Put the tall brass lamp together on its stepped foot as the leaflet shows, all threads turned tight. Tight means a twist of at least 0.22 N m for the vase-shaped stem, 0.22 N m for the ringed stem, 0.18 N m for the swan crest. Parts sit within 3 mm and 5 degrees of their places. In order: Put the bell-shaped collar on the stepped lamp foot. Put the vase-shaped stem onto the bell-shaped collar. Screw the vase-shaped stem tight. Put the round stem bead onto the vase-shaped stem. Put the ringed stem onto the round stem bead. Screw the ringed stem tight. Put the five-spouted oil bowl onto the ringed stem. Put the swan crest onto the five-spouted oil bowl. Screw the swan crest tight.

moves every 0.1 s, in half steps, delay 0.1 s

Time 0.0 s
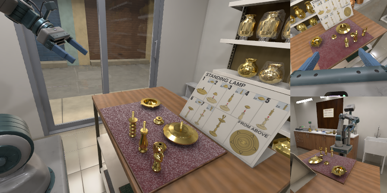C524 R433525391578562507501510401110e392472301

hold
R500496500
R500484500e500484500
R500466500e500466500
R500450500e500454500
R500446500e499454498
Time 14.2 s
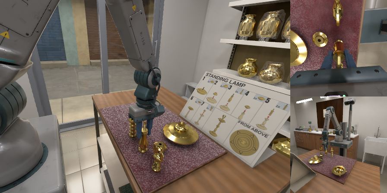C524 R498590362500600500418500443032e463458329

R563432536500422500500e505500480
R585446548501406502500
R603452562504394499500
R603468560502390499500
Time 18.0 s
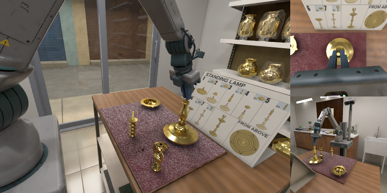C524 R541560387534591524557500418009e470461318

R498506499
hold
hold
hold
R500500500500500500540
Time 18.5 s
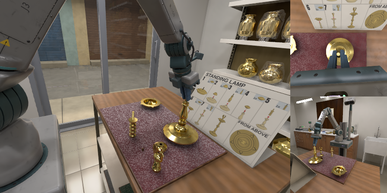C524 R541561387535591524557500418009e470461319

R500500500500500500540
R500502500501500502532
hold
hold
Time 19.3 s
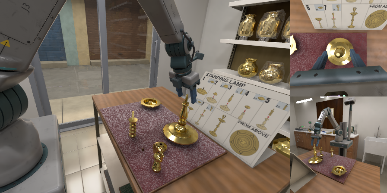C524 R541562387534591524557500418062e471462319

R500536500480500531500
R496534499478500533500
R493532498477500534500
R495536497478500531500
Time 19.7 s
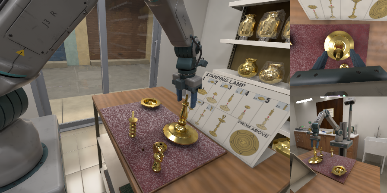C524 R541568387516598511557500418062e480470322

R498540499485500521500
R498538499493500510500
R498522499
R499508498
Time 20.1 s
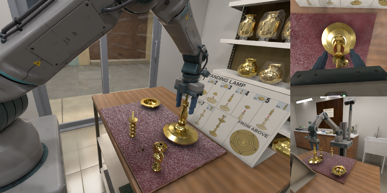C524 R540575387500600500557500418062e488479327

hold
hold
R500500500500500500460
R500500500500500500460
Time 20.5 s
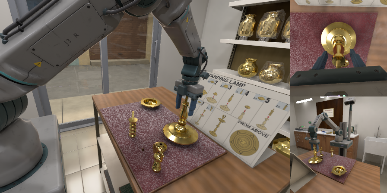C524 R540576387500600500557500418059e488480327

R500500500500500500460
R500500500500500500490
R500500500500502500490
R500500500500536500490
R500500500500584500500
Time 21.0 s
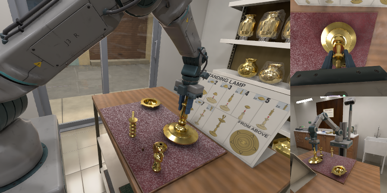C524 R540577387500600500557500418029e488480327

R500502500500618500500
R502502499500628500500
R501504498500628500500
R501504498499630498500
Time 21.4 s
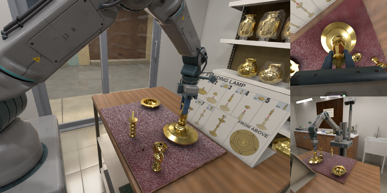C524 R540577387500600500491500400029e485477332

R501504498498630501500
R501504496498630501500
R501504496498630501500
R498504494498630501500
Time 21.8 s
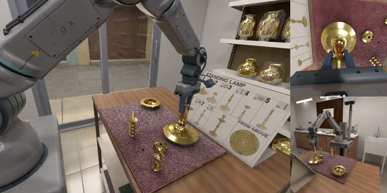C524 R540577388500600501417501444029e481475339

R498504494498630501500
R498504492498630501500
R496504493498630501500
R496504493498630501500
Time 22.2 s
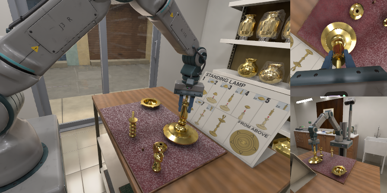C524 R541577388501600501405500530029e477474345

R496504493501630502500
R494504493501630502500
R494504495501630502500
R494504495499630502500
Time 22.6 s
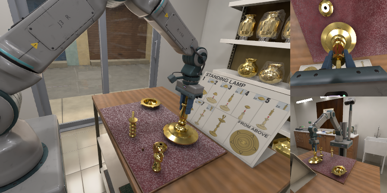C524 R541577387501600501464500593029e473474352

R495504497501630502500
R493504498500630500500
R495504497500630500500
R495504497500630500500
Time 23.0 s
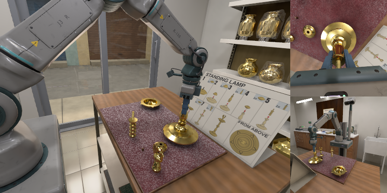C524 R541577387500600500551500586029e469476359

R496504499500630500500e477514542
R496504499500628500500
R498504501500628500500
R498504501500630500500
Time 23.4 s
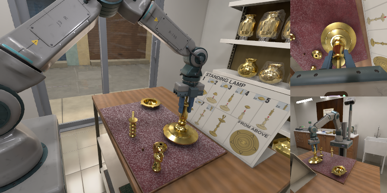C524 R541577387500600501599500514029e465478366

R498502501500630500500
R500502500500628500500
R500502500500600500500
R500502500498560501514
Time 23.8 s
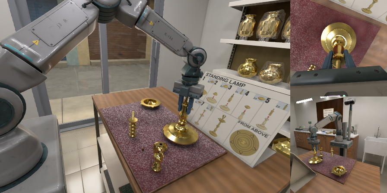C524 R540577387500600501573500432029e462482373

R502502499500524500500
hold
R500500500500500500500
hold
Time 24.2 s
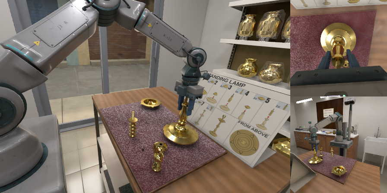C524 R541578387500600500552500414043e461483375

R498500501500464500500
R500500500500416500500
R499500498500382500500
R502500499500372500500
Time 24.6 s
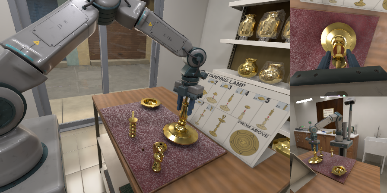C524 R540577387500600500571500430043e462482373

R500500500500370500500
R500498500500370500500
R498498501500370500500
R500500500500370500500
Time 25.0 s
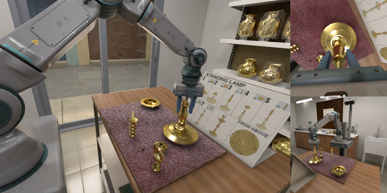C524 R540577387500600500599500512043e465478366

R500500500500370500500
R500500500498370501500
R500498500500370500500
R500500500500370500500
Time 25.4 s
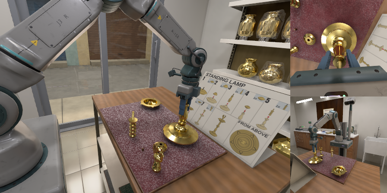C524 R540577387500600500553500585043e469475359

R499500498500372500500
R500500500500372500500e515498473
R500498500500370500500
R500500500500370500500
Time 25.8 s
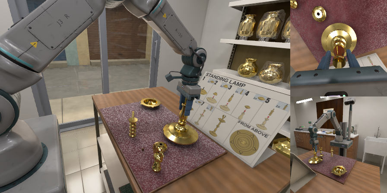C524 R540577387500600500467500594043e473474352

R500500500500370500500
R500500500500370500500
R498498501500370500500
R500498500500370500500
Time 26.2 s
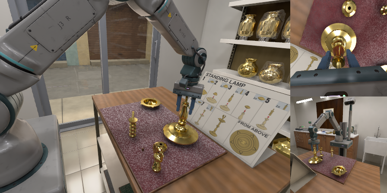C524 R540577387500600500405500532043e476474346

R500500500500372500500
R500500500500372500500
R498500499500370500500
R499500498500370500500
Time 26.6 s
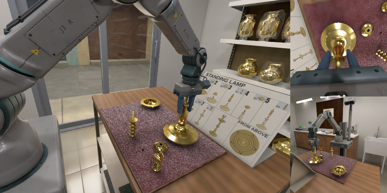C524 R540577387500600500416500446043e481475339

R500500500500370500500
R501500502500370500500
R498500501500370500500
R500500500500372500500
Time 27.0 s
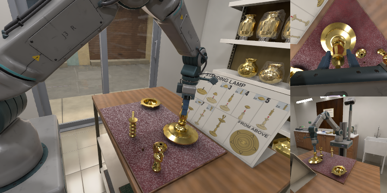C524 R540577387500600500490500401043e485477332

R500500500500406500500
R500500500500454500500
hold
hold
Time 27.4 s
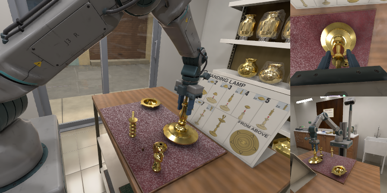C524 R540577387500600500552499415043e488480328

R500500500500502500460
R500500500500502500460
R500500500500500500490
R500500500500500500490
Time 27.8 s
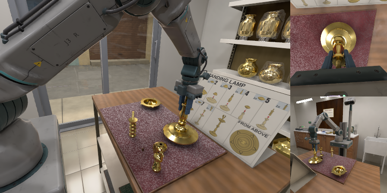C524 R540577387500600500552499414029e488479328

R500500500500502500490
R500500500500536500500
R500502500500584500500
R500502500500618500500
R500504500500628500500
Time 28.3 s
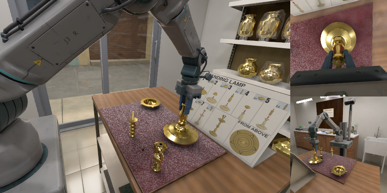C524 R540577387500600500529500404029e487479330

R501504498500630500500
R501504498500630500500
R501504496500630500500
R501504496500630500500
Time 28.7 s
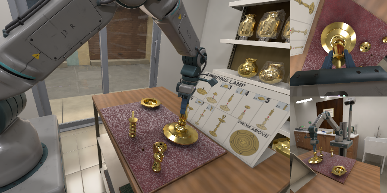C524 R540577387500600500444500417029e483476336

R501504496498630501500
R498504494498630501500
R498504494498630501500
R498504494498630501500
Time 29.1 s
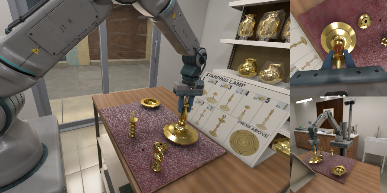C524 R541577388500600501400500492029e479475343

R496504493498630501500
R496504493498630501500
R496504493498630501500
R494504495498630501500
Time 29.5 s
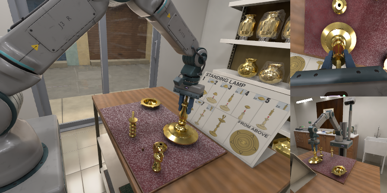C524 R541577388500600501432500573029e475474349

R494504495500630500500
R494504495500630500500
R494504495500630500500
R495504497500630500500
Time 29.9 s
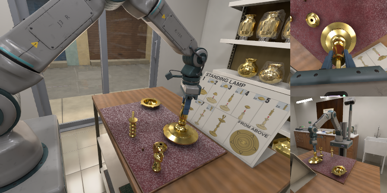C524 R541577387500600500515499599029e471475356

R495504497500630500500
R496504499500630500500e477514542
R496504499500630500500
R496504499500630500500
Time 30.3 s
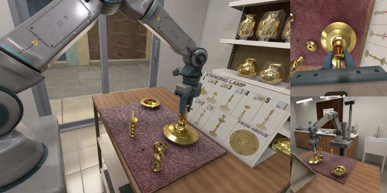C524 R541577387500600500587500550029e467477363

R498504501500630500500
R498504501500630500500
R498504501500630500500
R500504500500628500500
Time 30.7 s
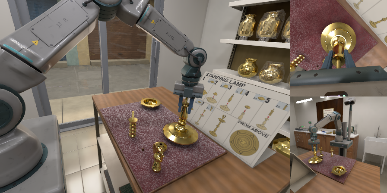C524 R540577387500600500593500463029e463480370

R500504500500598500500
R500502500500558500514
R502502499500524500500
hold
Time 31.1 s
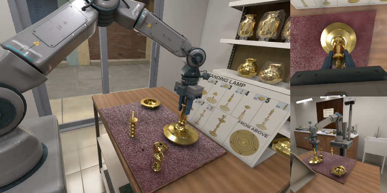C524 R540578387501600500549500413041e460484375

hold
hold
R500502500500464500500
R500500500500416500500
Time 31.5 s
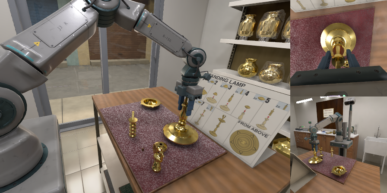C524 R540578387501600500547500412043e460484376

R500500500501382502500
R500498500498372501500
R498500501498370501500
R498500501500370500500
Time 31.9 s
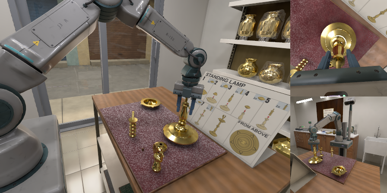C524 R541578387500600500596500472043e463481370

R499500498501370502500
R501500498500370500500
R500498500500370500500e514488471
R498498501500370500500
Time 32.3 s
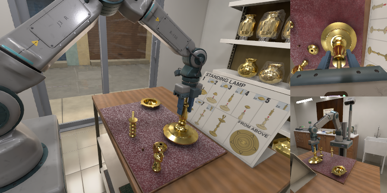C524 R541578387501600500582500558043e467477363

R500500500500372500500
R500500500500372500500
R500500500501370502500
R500500500499370502500
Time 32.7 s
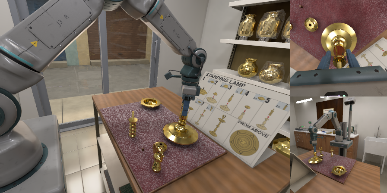C524 R540578387501600500506500600043e470475357

R500500500500370500500
R500500500500370500500
R498498499500370500500
R500498500500372500500
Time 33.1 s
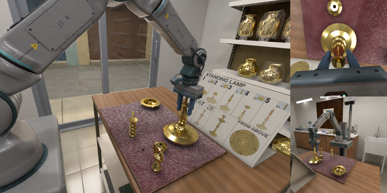C524 R540578387500600500425500567043e474474350

R500500500500372500500
R500500500500370500500
R500500500500370500500
R500500500500370500500
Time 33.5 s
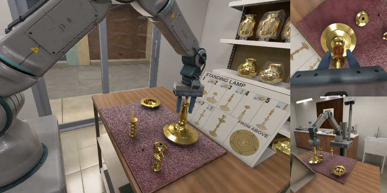C524 R540577387500600500401500483043e478475343

R499500498500370500500
R500500500500370500500
R500500500501372502500
R500500500500372500500
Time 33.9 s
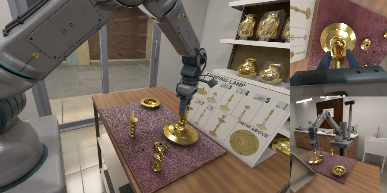C524 R540577387500600500452500413043e483476336

R500500500500370500500
R498500501500372500500
R500498500501406502500
R500500500500454500500
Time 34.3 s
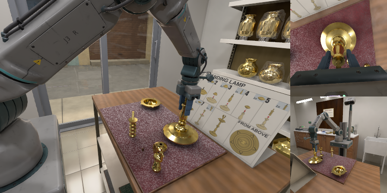C524 R540577387500600500536500407043e487479330

R500500500
hold
hold
R500500500501500502460
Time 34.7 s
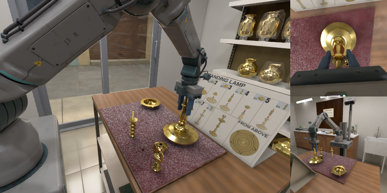C524 R540577387501600500546499411043e488479328

R500500500501500502460
R500500500500500500466
hold
R500500500500516500500
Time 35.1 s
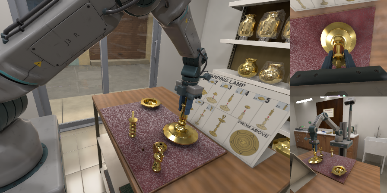C524 R540577387500600500546500411029e488480328

R500500500500560500500
R500502500500604500500
R502502499500626500500
R501504498500630500500
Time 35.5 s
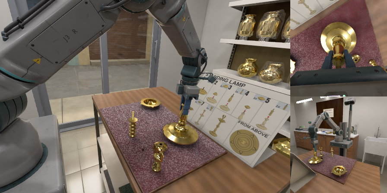C524 R540577387500600500500500400029e486478331

R501504498500630500500
R501504498500630500500
R501504496498630501500
R501504496498630501500
